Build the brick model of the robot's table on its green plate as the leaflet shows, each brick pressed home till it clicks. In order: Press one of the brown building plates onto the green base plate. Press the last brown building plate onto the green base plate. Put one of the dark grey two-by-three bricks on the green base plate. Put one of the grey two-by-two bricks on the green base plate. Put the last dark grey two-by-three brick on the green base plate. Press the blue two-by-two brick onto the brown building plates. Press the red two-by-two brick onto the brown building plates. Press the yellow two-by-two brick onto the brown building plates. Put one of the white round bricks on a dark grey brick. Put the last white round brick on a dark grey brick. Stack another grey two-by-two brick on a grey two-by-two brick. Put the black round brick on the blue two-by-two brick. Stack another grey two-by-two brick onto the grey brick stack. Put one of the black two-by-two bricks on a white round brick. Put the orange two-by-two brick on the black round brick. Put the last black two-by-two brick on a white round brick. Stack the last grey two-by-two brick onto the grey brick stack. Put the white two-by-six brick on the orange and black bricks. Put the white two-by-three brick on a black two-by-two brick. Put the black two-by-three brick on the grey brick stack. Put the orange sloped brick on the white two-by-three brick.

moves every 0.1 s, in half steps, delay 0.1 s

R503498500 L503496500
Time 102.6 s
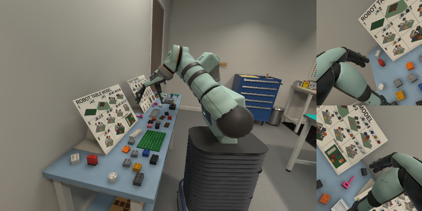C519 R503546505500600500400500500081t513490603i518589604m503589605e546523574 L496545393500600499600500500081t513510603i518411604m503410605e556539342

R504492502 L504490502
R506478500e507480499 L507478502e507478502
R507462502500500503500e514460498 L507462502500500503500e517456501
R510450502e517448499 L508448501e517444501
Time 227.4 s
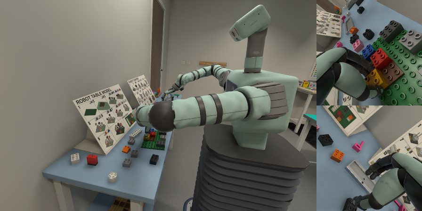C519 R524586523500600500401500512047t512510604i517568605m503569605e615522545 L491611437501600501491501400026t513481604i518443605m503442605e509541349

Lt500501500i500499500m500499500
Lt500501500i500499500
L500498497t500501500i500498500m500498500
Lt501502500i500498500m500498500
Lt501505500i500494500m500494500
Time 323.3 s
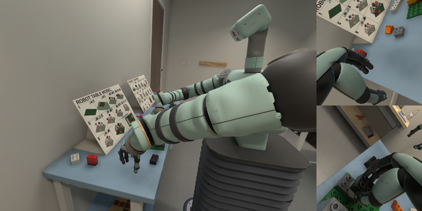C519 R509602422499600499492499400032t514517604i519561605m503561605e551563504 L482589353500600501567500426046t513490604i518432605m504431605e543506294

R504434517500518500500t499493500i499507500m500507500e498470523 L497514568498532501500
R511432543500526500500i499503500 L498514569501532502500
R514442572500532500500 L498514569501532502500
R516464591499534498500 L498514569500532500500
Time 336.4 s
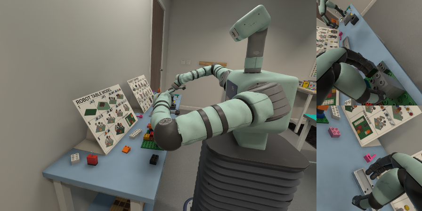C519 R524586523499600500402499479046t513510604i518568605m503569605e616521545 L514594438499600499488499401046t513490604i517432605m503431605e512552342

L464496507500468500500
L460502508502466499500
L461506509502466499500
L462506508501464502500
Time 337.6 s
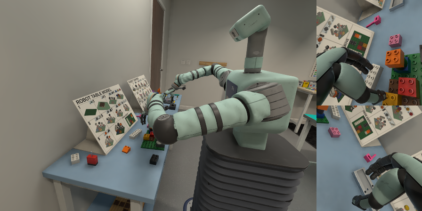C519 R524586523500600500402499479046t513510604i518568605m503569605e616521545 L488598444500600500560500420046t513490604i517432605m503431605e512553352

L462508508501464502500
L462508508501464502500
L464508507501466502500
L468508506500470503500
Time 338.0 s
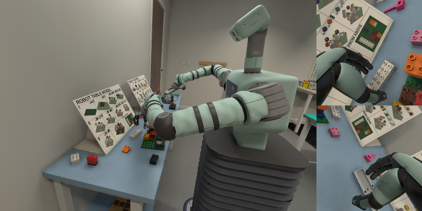C519 R524586523500600500402499479046t513510604i518568605m503569605e616521545 L479600447501600500580499440046t513490604i517432605m503431605e512554359

L473508505498474501500
L481510503500482500500
L490512501501488502500
L497508500
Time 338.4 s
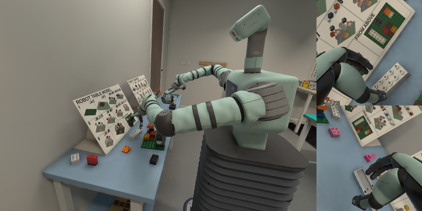C519 R524586523500600500402499479046t513510604i518568605m503569605e616521545 L473603448501600499590499456046t513490604i517432605m503431605e513555365

hold
hold
L504506499
L504518502
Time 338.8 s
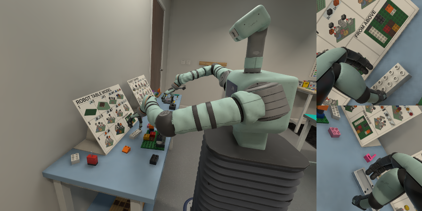C519 R524586523500600500402499479046t513510604i518568605m503569605e616521545 L472605449500600500591500458046t513490604i517432605m503431605e514556366

L503528500
L502534499
L502530499
L502520496
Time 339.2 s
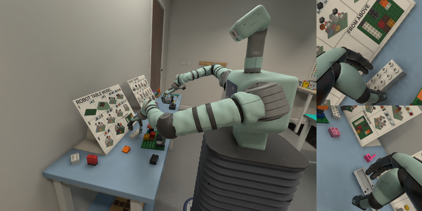C519 R524586523500600500402499479046t513510604i518568605m503569605e616521545 L473611449500600500591500458046t513490604i517432605m503431605e515559367

L502508496
hold
hold
Lt500497500i500503500m501503500
Lt500495500i500505500m501505500
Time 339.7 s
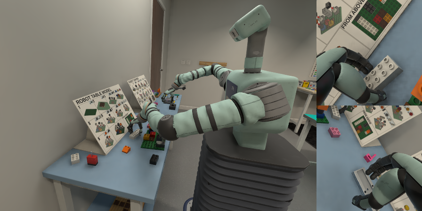C519 R524586523500600500402499479046t513510604i518568605m503569605e616521545 L473614449500600500591500458046t513490604i517432605m503431605e516560368

Lt500495500m500505500
Lt500495500i500505500m500505500
Lt500496500i500505500m500505500
Lt500496500i501505500m500505500
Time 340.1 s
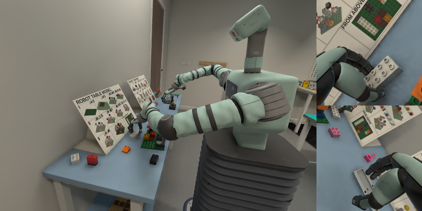C519 R524586523500600500402499479046t513510604i518568605m503569605e616521545 L473614449500600500591500458035t513485605i517438605m503437605e516560368

Lt500496500i501505500m500505500
Lt500496500i500505500m500505500
Lt500495499i500503499m500502499
Lt501484496i499509497m500505498
Lt502473491i499516495m500508497
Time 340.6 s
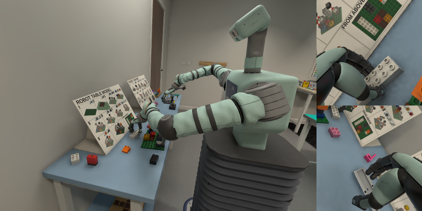C519 R524586523500600500402499479046t513510604i518568605m503569605e616521545 L473614449500600500591500458029t513483605i518442606m504442606e516560368

Lt503471489i499518494m500510496
L502494499t503471489i500519494m500511496
L502482499500502500500t503472490
L503468497500504500500
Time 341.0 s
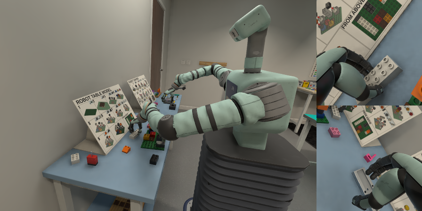C519 R524586523500600500402499479046t513510604i518568605m503569605e616521545 L473614449500600500591500458026t513480604i518442605m503442605e516560368

L503464497501512502500
L502462496500520500500
L503456497500528500500
L503452497500532500500
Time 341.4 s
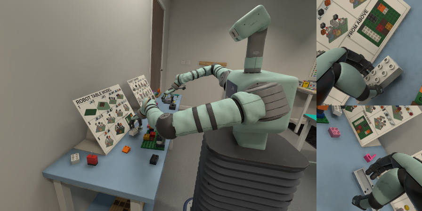C519 R524586523500600500402499479046t513510604i518568605m503569605e616521545 L473607449500600500587500450026t513480604i519443605m503442605e514557365

L507452499500534500500
L510452499502534499500
L516452500502534499500
L523456502500534500500
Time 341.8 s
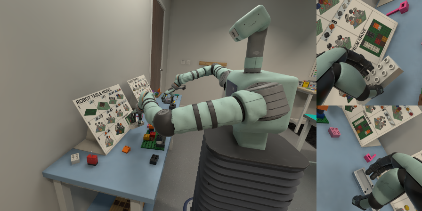C519 R524586523500600500402499479046t513510604i518568605m503569605e616521545 L474597449500600500571500430026t513480604i519443605m503442605e511552361

L531462503500534500500
L538468505500534500500
L541476505500534500500
L544482505502534499500
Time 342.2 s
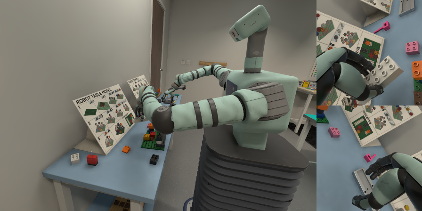C519 R524586523500600500402499479046t513510604i518568605m503569605e616521545 L480589450499600500551500414026t513480604i519443605m503442605e510548358

L546488505502534499500
L548494507500534500500
L548496507500534500500
L548498507499534498500
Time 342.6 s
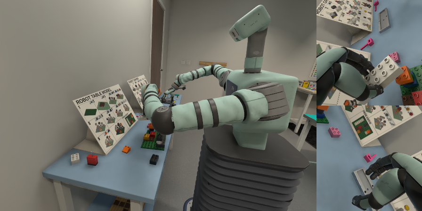C519 R524586523500600500402499479046t513510604i518568605m503569605e616521545 L490587452499600500526501403026t513480604i519443605m503442605e510548357

L548500507499534498500
L545500507500532500500
L541502505502528499500
L534506503502524499500
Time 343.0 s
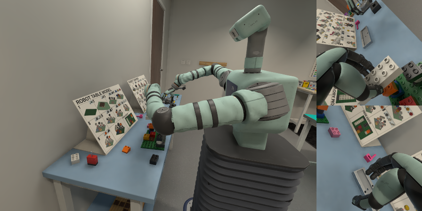C519 R524586523500600500402499479046t513510604i518568605m503569605e616521545 L500588454499600500501500400026t513480604i519443605m503442605e511550359

L521512500500516500500
L510516499500508500500
L504510499500504500500
hold
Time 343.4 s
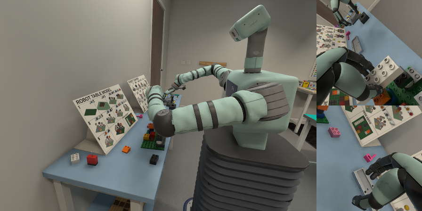C519 R524586523500600500402499479046t513510604i518568605m503569605e616521545 L505591455499600501488500401026t513480604i519443605m503442605e512552360

Lt504471489i498520493m501511496
hold
L500498497
L500510497499498498500
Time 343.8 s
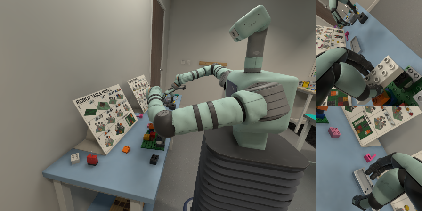C519 R524586523500600500402499479046t513510604i518568605m503569605e616521545 L505591455499600500487500401026t513480604i519443605m504442605e512553360

L500522497499496496500
L500522497
L500516497
L502510496
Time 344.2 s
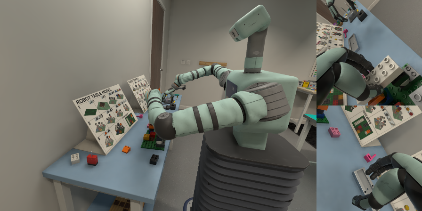C519 R524586523500600500402499479046t513510604i518568605m503569605e616521545 L505596455501600500489500401026t513480604i519443605m504442605e513555360

L503508495
L503504497
L503500503
L500500503
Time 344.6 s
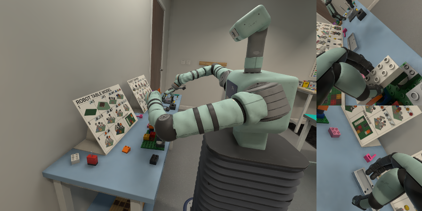C519 R524586523499600500402499479046t513510604i518568605m503569605e616521545 L505597455501600500489500401026t513481604i519443605m504442605e513556360

L496500498
L498500494
L502500493
L503508495
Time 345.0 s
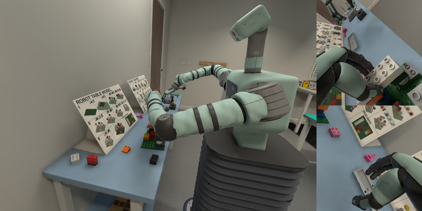C519 R524586523500600500402499479046t513510604i518568605m503569605e616521545 L504597455501600500489500401026t513481604i519443605m504442605e513556361

L503516497
L502520496
L502526496
L500524497
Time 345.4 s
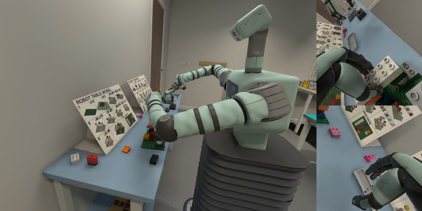C519 R525586523499600500402499479046t513510604i518568605m503569605e615521545 L505599455501600501489501401025t513481604i519443605m504442605e513557360

L502518496t503471489i498518494
L502506496
L502496496
L500494497
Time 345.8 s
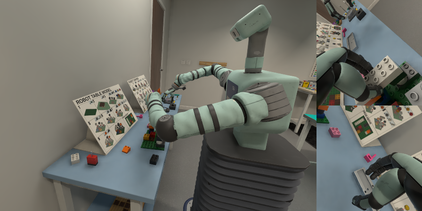C519 R524586523500600500402499479046t513510604i518568605m503569605e615522545 L505599455501600500489500401026t512481604i517443605m504442605e513557361

hold
L502496496
hold
hold
hold
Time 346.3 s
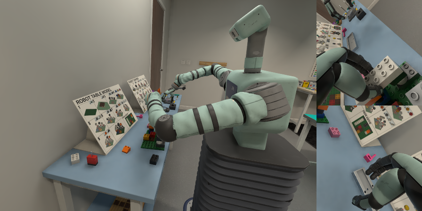C519 R524586523499600500402499479046t513510604i518568605m503569605e616521545 L505599455501600500489500401026t512481604i517443605m504442605e513557360

R488490489506502500500 Lt501485496i500510497m500505498
R473482481508506501500 Lt499500500i500501500m500501500
R459474470511508501500 Lt500501500i500499500m500499500
R445468463515510503500 L500494497t500501500i500498500m500498500
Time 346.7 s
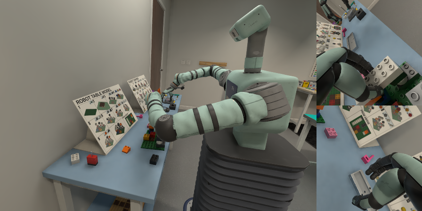C519 R520584521500600504402500482046t513510604i518568605m503569605e613524545 L505598455501600500489500401028t512483604i517442605m503442605e513557360

R430462454518512503500 L500482497t500501500i500498500m500498500
R423458450521512503500 L502466496500498500500t500502500i500498500m500497500
R429458450519512504500 L500450484500494500500t501508500i500492500m500492500
R441464458517510504500 L495440470500488500500i500492500
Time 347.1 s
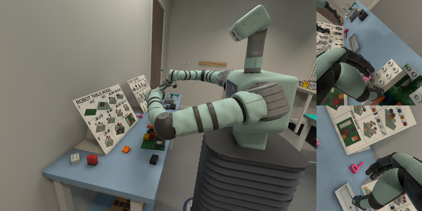C519 R504576512499598517400501490046t513510604i518568605m503569605e595534544 L504594455501600500490500401033t512485604i517439605m503438605e512555360

R457472468514508501500 L493450443500480500500t500505500
R472480476508506501500 L488464418500476500500t500501500m500498500
R486488486506502500500 L484480404500476500500m500499500
L485494398500476500500
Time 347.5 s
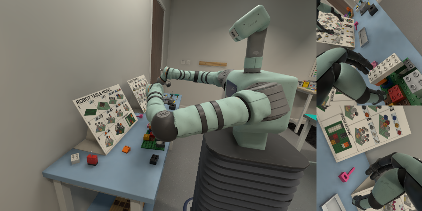C519 R495571506499597526400500496046t513510604i518568605m503569605e580537539 L502584441500600501506501400046t513491604i517432605m503432605e510548347

L485498398499476498500
L483500399499476498500
L482502398497476500500
L482502398497474500500
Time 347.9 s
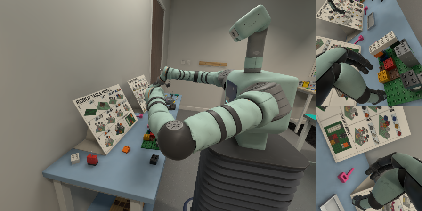C519 R495571506499596526400501496046t513510604i518568605m503569605e579537539 L498584419500600501524501403046t513490604i517432605m503432605e515546326

L483500399499474498500
L483500399499476498500
L483500399500476500500
L483500399500474500500
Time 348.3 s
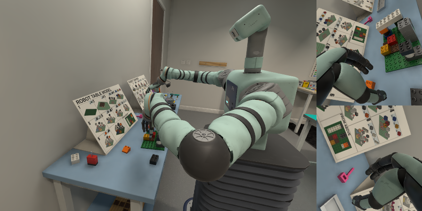C519 R495571506499596526400501496046t513510604i518568605m503569605e579537539 L493585396501600501542500409046t513490604i517432605m503432605e525541307

L484500401497474500500
L483500402497476500500
L483500402498476501500
L484500401500474500500
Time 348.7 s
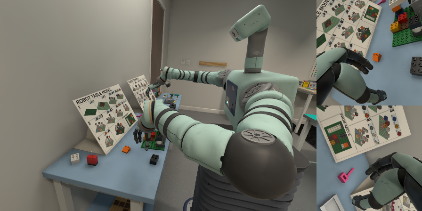C519 R495571506499596526400501496046t513510604i518568605m503569605e579537539 L489585374500600500559500419046t513490604i517432605m503432605e538533294

L484498401500474500500
L484498404497476500500
R503496500 L486498415497480500500
L488498429500482500500
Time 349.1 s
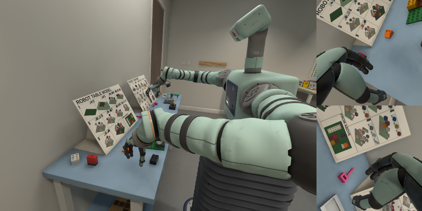C519 R495571506499596526400501496046t513510604i518568605m503569605e579537539 L485586353500600500573500432046t513490604i517432605m503432605e551523286

L492498447500486500500
L495498463498490501500
L497498481
hold
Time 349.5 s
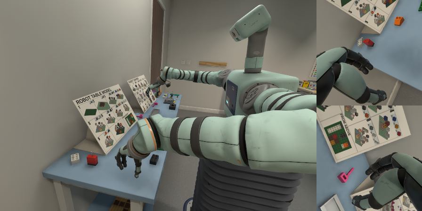C519 R495571506499596526400501496046t513510604i518568605m503569605e579537539 L483586342500600500579500439046t513490604i517432605m503432605e556517285

hold
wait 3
R503498503 L504496502
hold
hold
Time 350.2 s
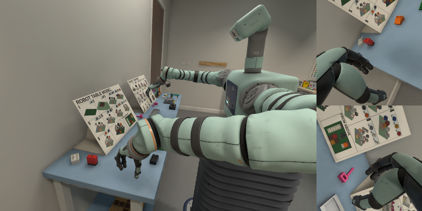C519 R495571506499596527400501496046t513510604i518568605m503569605e579537539 L483586342500600500579500439046t513490604i517432605m503432605e556517285

hold
B501503505
L503498500 B505513518
B510525535
B513535549
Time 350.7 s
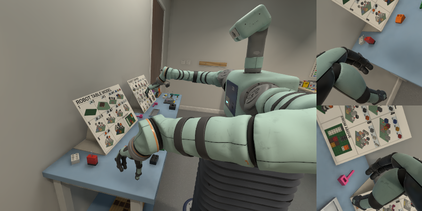C519 R492571503498597526400500493046t513510604i518568605m503569605e574537536 L484585338500600499581500441046t513490604i517432605m503432605e557517281

B514540557
B514540557
L507494502500500500500 B512534548
B509523534
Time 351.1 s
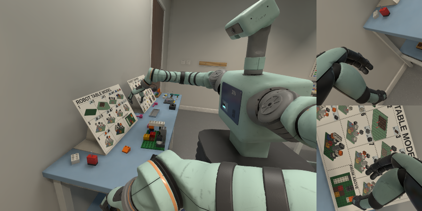C519 R468571464495596526403501477046t513510604i518568605m503569605e545537513 L487587301500600500589500455046t513490604i517432605m503432605e570517259

B504511517
B505508513
B511515525
B518525541
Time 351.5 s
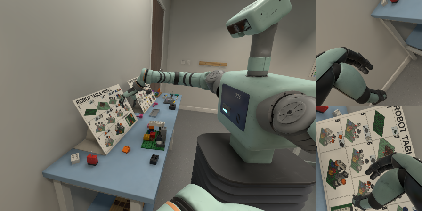C519 R461571449492596525405500470046t513510604i518568605m503569605e534536502 L492585288500600500592500461046t513490604i517432605m503432605e577517250

B522533553
B524536557
B523533553
R511494509498500501500 B518525542
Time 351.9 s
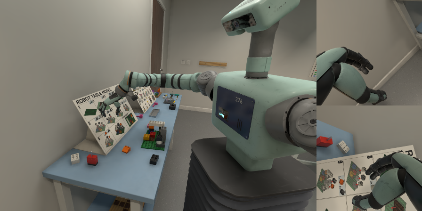C519 R444572412489596524410501456046t513510604i518568605m503569605e508537476 L498587258501600500597499476046t513490604i517432605m503432605e588518235

B510515525
hold
hold
hold
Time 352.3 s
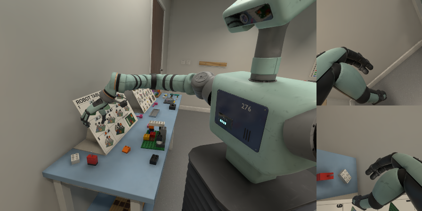C519 R438571392487596523414500449046t513510604i518568605m503569605e497536462 L506586242500600500599500484046t513490604i517432605m503432605e597516227

hold
hold
R500496494
hold
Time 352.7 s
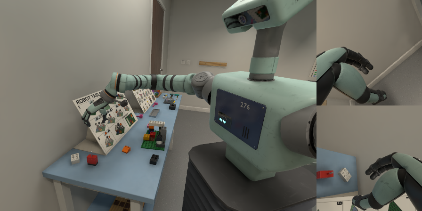C519 R438571393487597523414500449046t513510604i518568605m503569605e496537461 L505586243501600500599499484046t513490604i517432605m503432605e596517227

hold
hold
L501496502
R497502500
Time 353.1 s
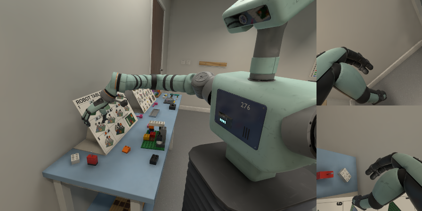C519 R438571393487597523414500449046t513510604i518568605m503569605e496537461 L506586243500600500599500484046t513490604i517432605m503432605e596517227

R489512496
R481526496
R471540496
R461550494
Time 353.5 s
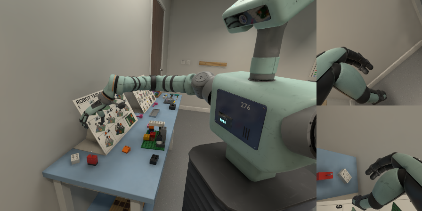C519 R435575392487597523414501449046t513510604i518568605m503569605e496539460 L505586243500600500599500484046t513490604i517432605m503432605e596517227

R451560492
R446566488
R446570488
R450566490
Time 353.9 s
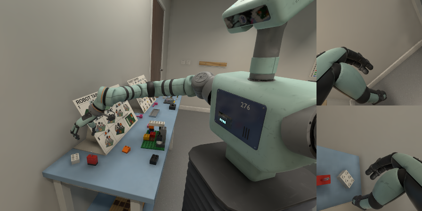C519 R424588390488597523414501449046t513510604i518568605m503569605e493547453 L505586243500600500599500484046t513490604i517432605m503432605e596517227

R458556494
R469544495
R482534497
R494522500
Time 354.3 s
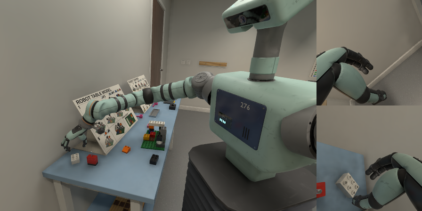C519 R415601388488597523414501449046t513510604i518568605m503569605e491554444 L505586243500600500599500484046t513490604i517432605m503432605e596517227

R498508501
R501500502498500501500
hold
hold
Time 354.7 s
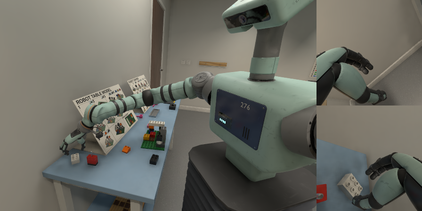C519 R414605388487597522414500449046t513510604i518568605m503569605e491556443 L505586243500600500599500484046t513490604i517432605m503432605e596517227

R497506497
R495516494
R496526495
R500534497
